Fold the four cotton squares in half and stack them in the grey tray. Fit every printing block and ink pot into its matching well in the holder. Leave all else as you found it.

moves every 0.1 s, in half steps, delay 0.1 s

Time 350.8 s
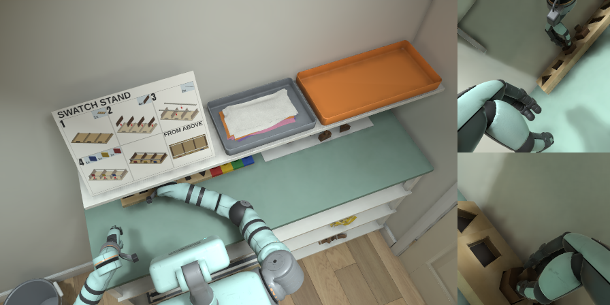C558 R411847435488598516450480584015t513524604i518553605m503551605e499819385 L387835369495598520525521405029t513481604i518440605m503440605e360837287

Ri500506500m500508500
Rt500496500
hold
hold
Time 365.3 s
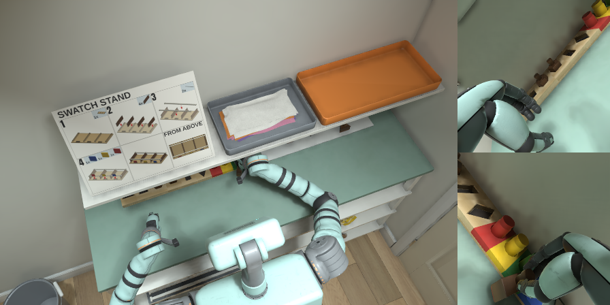C558 R494840446494599511449487585011t512526604i517550605m503549605e575827396 L420835382495598520524521405029t513481604i518440605m503440605e393837299

R414496469499476502500
R414496469501476503500
R415496471501476503500
R417496472500476500500
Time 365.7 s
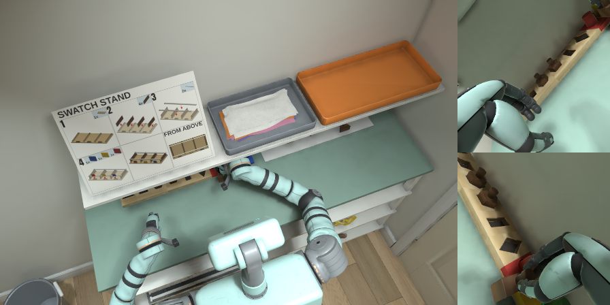C558 R474840439492599510434487574011t512526604i517550605m503549605e562827399 L420835382495598520524521405029t513481604i518440605m503440605e393837299

R421496478500478500500
R427496489499482502500
R436498499501484503500
R441498507501486503500
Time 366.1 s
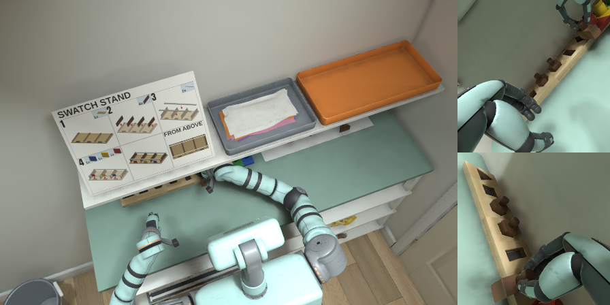C558 R456840436491599508423488562011t512526604i517550605m503549605e548823399 L420835382495598520524521405029t513481604i518440605m503440605e393837299

R446496511499488502500
R452496513501490503500
R465498519502494501500
R480500524
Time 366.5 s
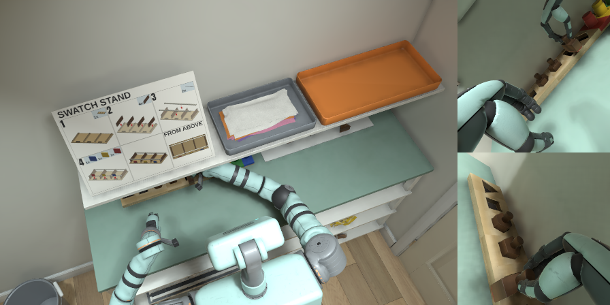C558 R444840439490599507418487555011t512526604i517550605m503549605e537818399 L420835382495598520524521405029t513481604i518440605m503440605e393837299

R488502530
R491502529
R495500519
R498498512
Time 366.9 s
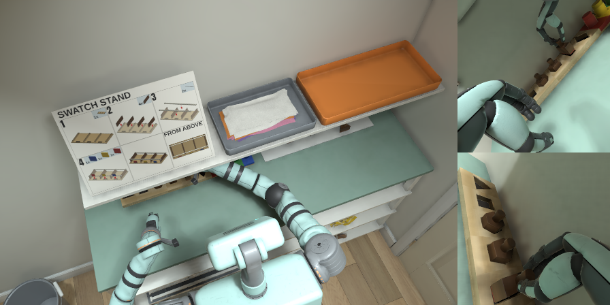C558 R441841445490599507417488555011t512526604i517550605m503549605e531814399 L420835382495598520524521405029t513481604i518440605m503440605e393837299

hold
hold
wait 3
R504496500
R506498500
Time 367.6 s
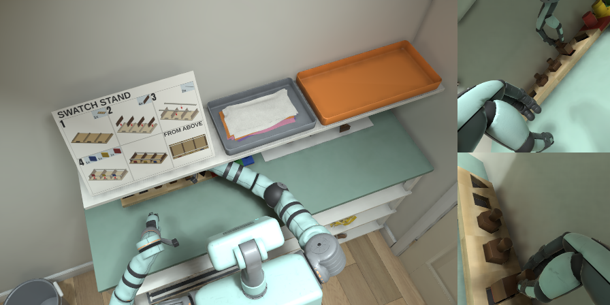C558 R440842446490599507418487555011t512526604i517550605m503549605e530813399 L420835382495598520524521405029t513481604i518440605m503440605e393837299

hold
hold
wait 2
R503496497500502500500
R503498497498506499500
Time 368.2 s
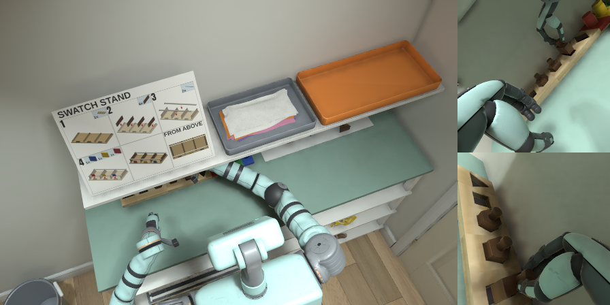C558 R441842446490599507418487555011t512526604i517550605m503549605e531813399 L420835382495598520524521405029t513481604i518440605m503440605e393837299

R503500497498508499500
R501502496
R501504496
R503504499
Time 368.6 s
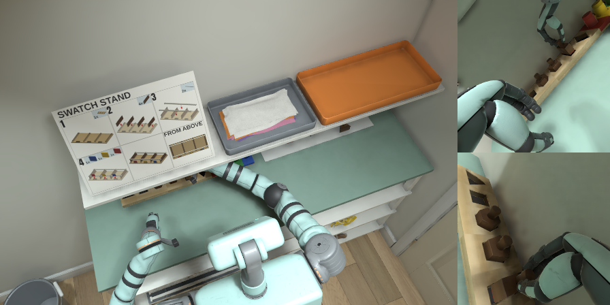C558 R441843446491599507420488559011t512526604i517550605m503549605e530814399 L420835382495598520524521405029t513481604i518440605m503440605e393837299

R503502499
R503502497
hold
hold
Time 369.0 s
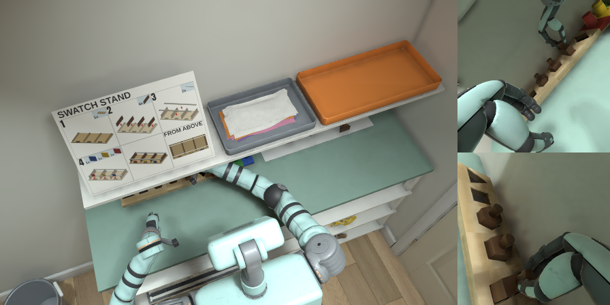C558 R441844446491599507420488559011t512526604i517550605m503549605e530814399 L420835382495598520524521405029t513481604i518440605m503440605e393837299

hold
R503498499
R503500499
R503502499
R503504497
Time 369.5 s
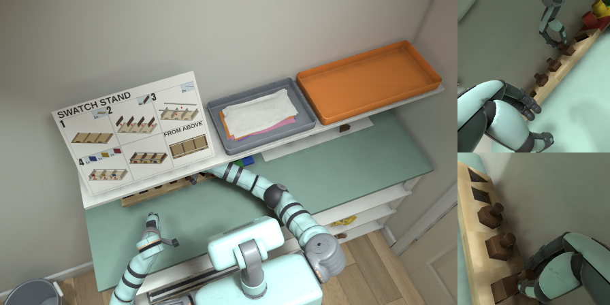C558 R441845446491599507420488559011t512526604i517550605m503549605e530814399 L420835382495598520524521405029t513481604i518440605m503440605e393837299

R503504497
R503502499
R503502499
hold
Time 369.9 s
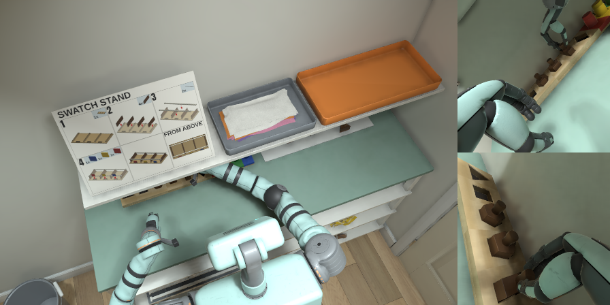C558 R441846446490599507420488559011t512526604i517550605m503549605e530815398 L420835382495598520524521405029t513481604i518440605m503440605e393837299

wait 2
Rt501508498i500493498m500498499
Rt499500500i500499500m500499500
Rt500499500i500501500m500501500
Rt500499500i500502500m500502500
Rt500498500i500502500m500503500
Rt500498500i500503500m500503500
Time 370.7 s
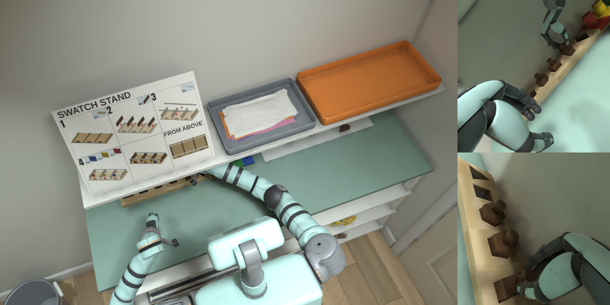C558 R441847446491599507420488559015t512524605i518553606m503551605e530815398 L420835382495598520524521405029t513481604i518440605m503440605e393837299

Rt501493500i500508500m500509500
Rt501495500
hold
Ri500501500
